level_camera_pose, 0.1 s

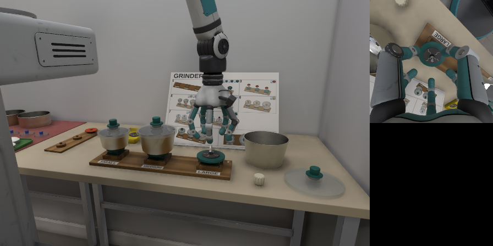R 80 229 684, 1 100 0, -85 1 53, 76, tips 0 -51 147, 43 -14 147, 26 36 147, -25 35 147, -41 -13 147. Base. Camera 346, 0 27 96, 100 1 0
R520557421501600500415501553076t500500500i500500500m500500500r500500500l500500500 B500500500

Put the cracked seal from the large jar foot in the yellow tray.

R519557421500600500415500552069t500504500i498500499m499498499r501498499l502501499
